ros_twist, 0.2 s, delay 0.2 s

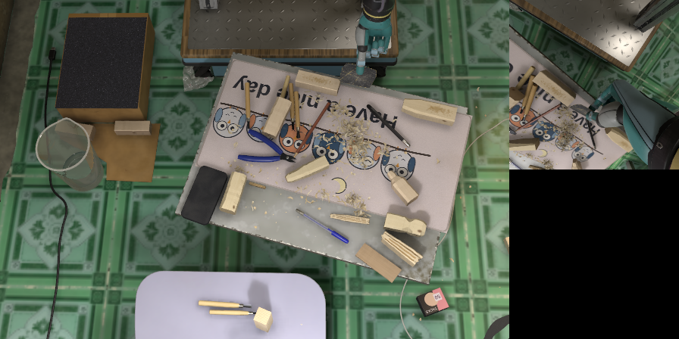R 505 166 330, 78 -13 -61, -61 9 -79, 0, tips 15 39 125, 16 54 126, 6 43 68, -10 41 61, -21 40 55. Camera 1296 36 1728, -36 -7 -93, -3 100 -6

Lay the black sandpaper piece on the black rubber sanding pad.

twist: {linear: {x: 0.093, y: -0.081, z: 0.091}, angular: {x: 0.16, y: 0.51, z: 0.46}}
gripper: {position: 0.000}
thumb: {thumb_x: 0.000, thumb_y: 0.000, thumb_z: 0.000}
index: {index_x: 0.000, index_y: 0.000, index_z: 0.000}
middle: {middle_x: 0.000, middle_y: 0.000, middle_z: 0.000}
ring: {ring_x: 0.000, ring_y: 0.000, ring_z: 0.000}
little: {little_x: 0.000, little_y: 0.000, little_z: 0.000}
